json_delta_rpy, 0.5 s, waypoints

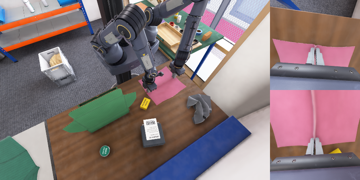R 365 -80 14, 0 -1 -100, 99 -11 0, 3. L 393 160 14, 0 0 -100, 99 -11 0, 4. Base. Camera 686 -413 784, -43 29 -86, 61 79 -4

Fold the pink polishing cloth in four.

{"right": {"position": {"x": -15.6, "y": 6.0, "z": 90.9}, "rotation": {"roll": 0.1, "pitch": 0.1, "yaw": 0.0}, "grip": 0.05}, "left": {"position": {"x": -15.9, "y": 6.4, "z": 90.8}, "grip": 0.00}, "base": {"forward": 0.1, "left": 0.1, "turn_left": 0.0}}
